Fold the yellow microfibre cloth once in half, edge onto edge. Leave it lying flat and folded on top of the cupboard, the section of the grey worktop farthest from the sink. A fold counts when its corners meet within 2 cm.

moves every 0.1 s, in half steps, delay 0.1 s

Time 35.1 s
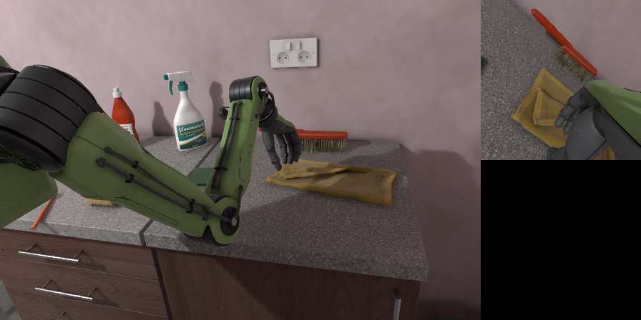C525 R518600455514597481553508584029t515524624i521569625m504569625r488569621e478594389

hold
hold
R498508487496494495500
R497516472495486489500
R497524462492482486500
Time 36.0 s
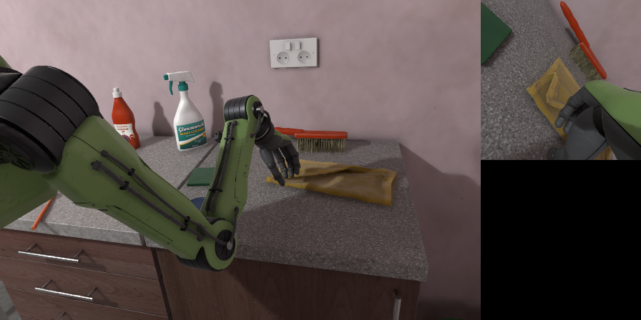C525 R518609448532593480536508593029t515524624i521569625m504569625r488569621e475601379

R505530534
R508516541502498503500
R508506546502498503500
R508500549502498503500
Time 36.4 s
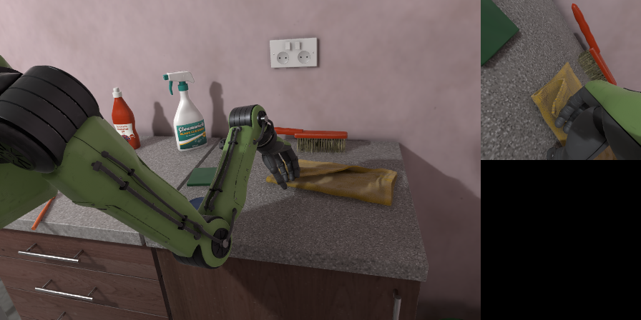C525 R520613455531593481533508594029t515524624i521569625m504569625r488569621e473600382

R507500547502498503500
R507500547502498503500
R508498549502498503500
R508498549502496503500
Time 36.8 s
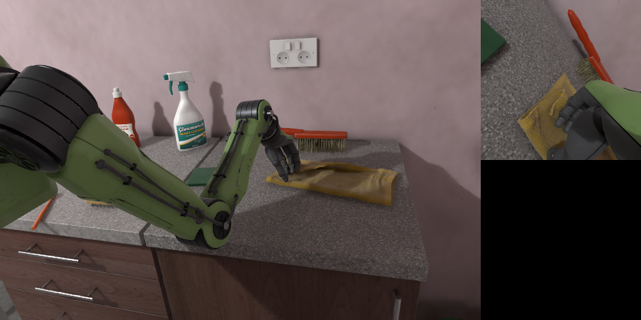C525 R522613467528594483531508595029t515524624i521569625m504569625r488569621e474595392

R507500547
R508500546502498503500
R508500546502498503500
R507500547504498502500
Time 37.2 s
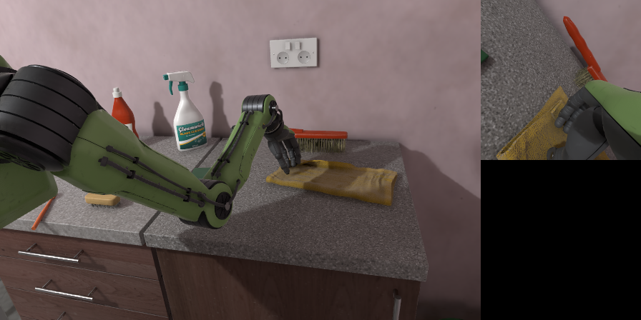C525 R524614476527595484529508595029t515524624i521569625m504569625r488569621e475591398

R507500547504498502500
R508500546502498503500
R508498546
R507494544501498502500
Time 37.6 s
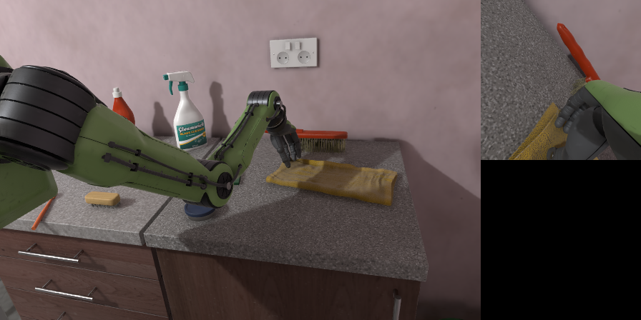C525 R526614486525596486527507596029t515524624i521569625m504569625r488569621e476584406

R505486538503498500500
R503462525504504502500
R498438514505508506500
R479422512507512510500
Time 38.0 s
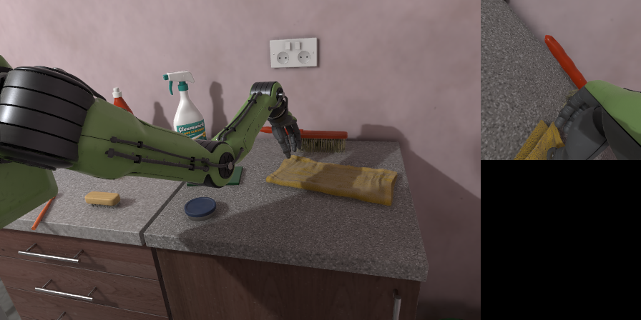C525 R526606493522597488529505596029t515524624i521569625m504569625r488569621e477574413

R459418515509512513500
R435432515509510516500
R420448516510508517500
R425466512509506516500
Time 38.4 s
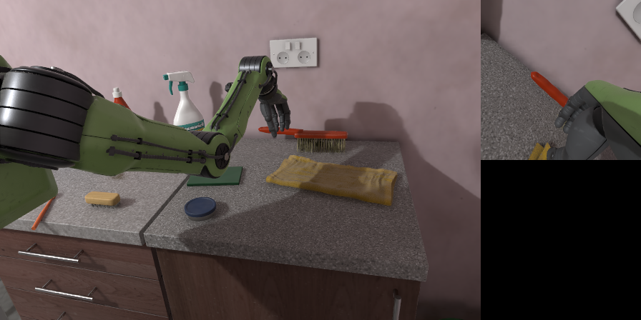C525 R516593496512599493535502594029t515524624i521569625m504569625r488569621e475572416

R441476511508504514500
R465486506
R487496502
R498500501501500502500
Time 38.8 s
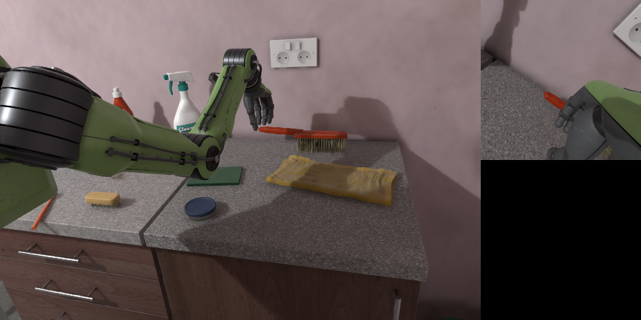C525 R505588498504600498538501593029t515524624i521569625m504569625r488569621e469574418

hold
R500500500500500500500
R503502498
R520508490500502497500
R545516480500506493500
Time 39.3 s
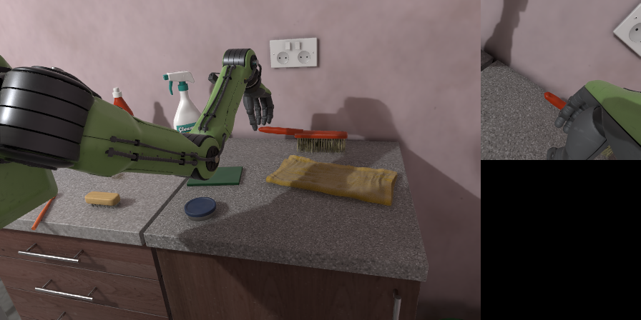C525 R505588498504600498538500592029t515524624i521569625m504569625r488569621e470574417

R568524471499508491500
R582530463497510490500
R590534457496512488500
R590540457498512487500
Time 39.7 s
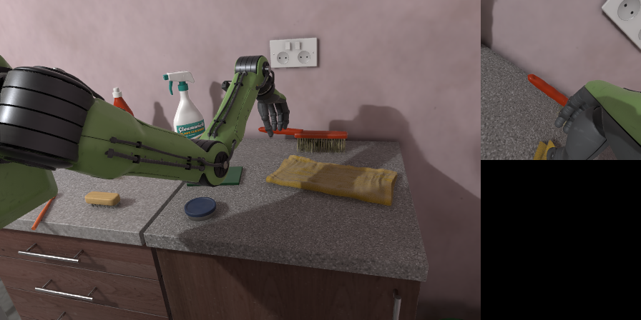C525 R518593492510599496543499590029t515524624i521569625m504569625r488569621e475576413

R577552464499510488500
R562564473499508491500
R537566483499504496500
R513556493
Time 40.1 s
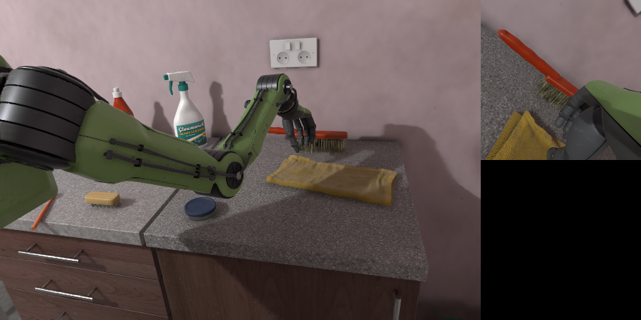C525 R536606484518598493550497587029t515524624i521569625m504569625r488569621e482580404

R497540500502500499500
R492524503
R486516505501498502500
R481510508501498502500
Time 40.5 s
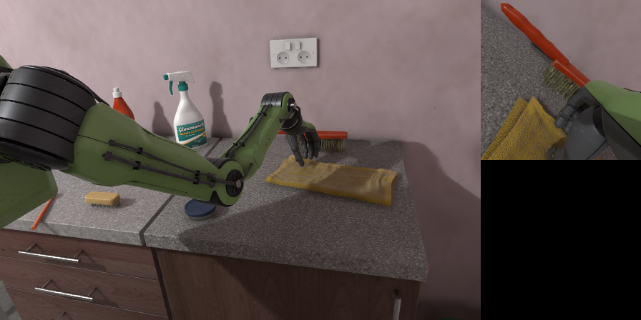C525 R536614484518598494550496587029t515524624i521569625m504569625r488569621e480583403

R480504510502498503500
R480502510
R480502510501498502500
R481502508501498502500
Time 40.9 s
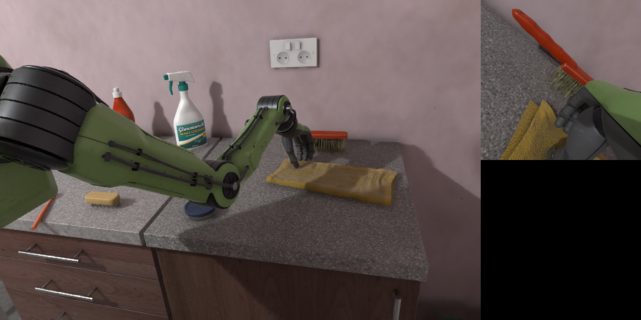C525 R532615486516599496549496587029t515524624i521569625m504569625r488569621e478584404

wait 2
R498500501
hold
R498500501500500500500
R494500502
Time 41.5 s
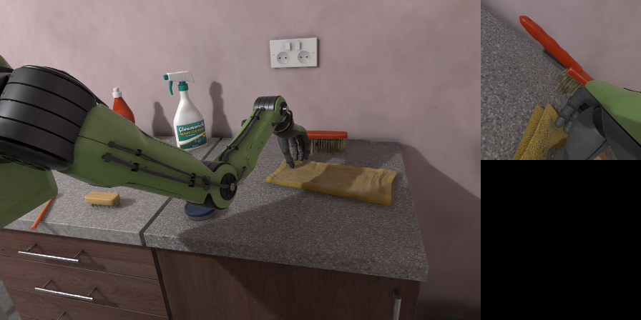C525 R530615487516599496548496588029t515524624i521569625m504569625r488569621e478584404

R491502504
R489502505501498502500
R489502505
R491502504
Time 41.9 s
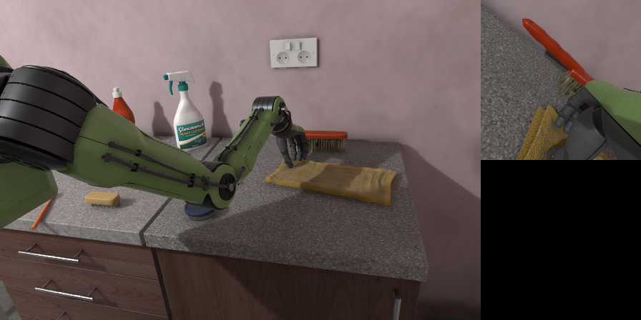C525 R528615488515599497547495588029t515524624i521569625m504569625r488569621e476584404

R492502503
hold
hold
R498502501500500500500
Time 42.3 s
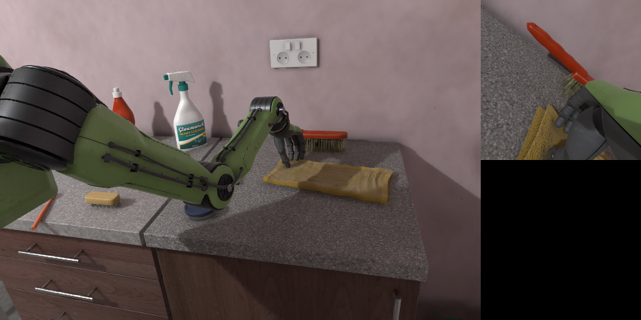C525 R527616488515599498547495588029t515525624i521569625m504569625r488569621e476584405

Rt501500501
hold
R500500500
R500488503t501493500i501507500m500506500r500507500
R499470508500500503500t501492500i501508500
R496466522501500504500i500506500m500505500
R493478542502500506500t500498499i500501500
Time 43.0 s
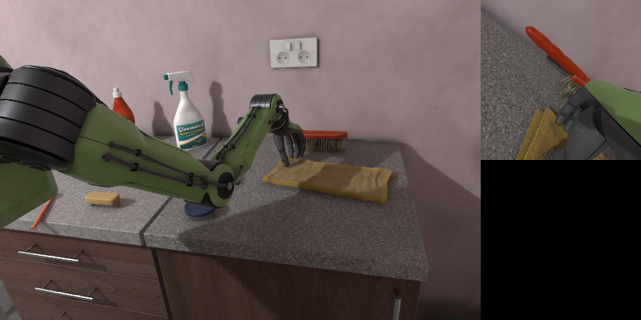C525 R526612490514599497547496588041t516519625i522576625m504574625r488575621e477581407

R492494540
R496498522501498502500t499501500i500499500
hold
R500498500
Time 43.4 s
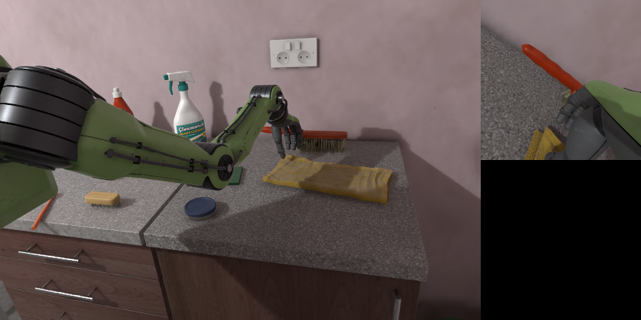C525 R525610496511599498547497588042t515518624i521575625m504575625r488576621e477577411

hold
R496486498t500492500i500508500m500509500r500508500
R492462496t500483500i500517500m500517500r500516501
R480438490500500503500t500477500i500523500m500520501r500521501
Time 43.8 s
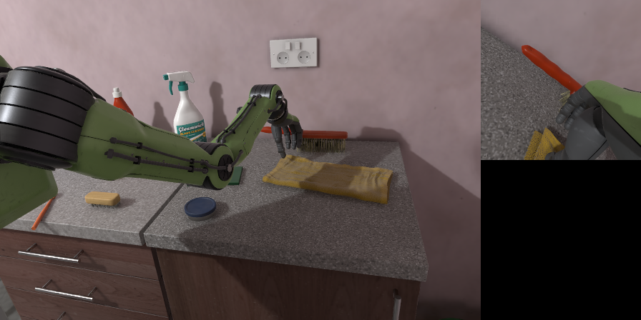C525 R525608496511599498546496588050t515514625i521580625m504580626r488580621e476577411

R465424479t501478499i500522499m500522500r500522500
R447428467499500506500t501485498m500516500
R428442458499498508500m500509499r500508499
R420456454499496508500
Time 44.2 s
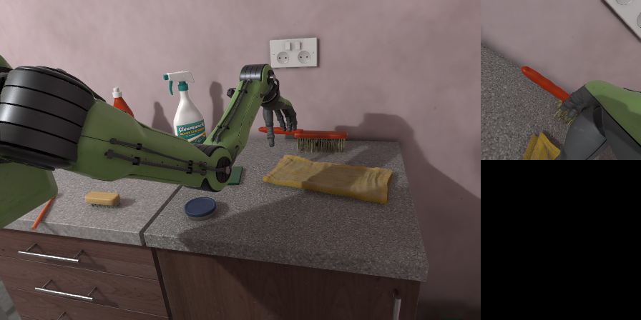C525 R518595492509600499546497588096t515490624i521605625m504604626r488604622e475579411

R419464453499496508500
R424472456500496510500
R437478464500496507500
R459486478499498506500
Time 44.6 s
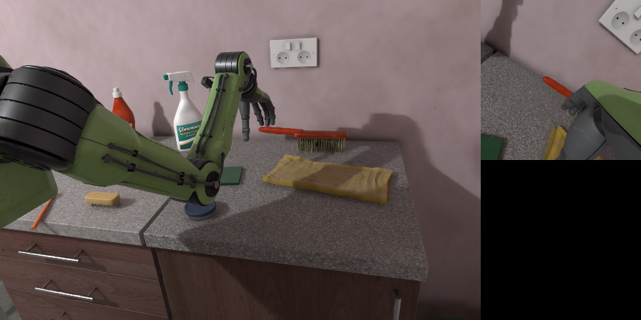C525 R501586482503600499544499590096t516488623i521605624m504606625r488606622e468585409

R481494491
R494498499500500503500
R498500501
R498500501500500500500
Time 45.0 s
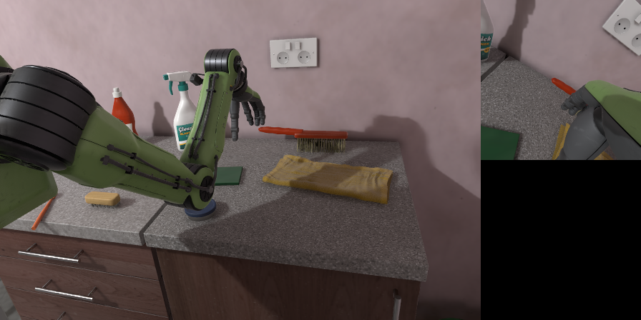C525 R496584479500600499543500590096t516488623i521605624m504606625r488606622e466586409

hold
hold
R500500500
hold
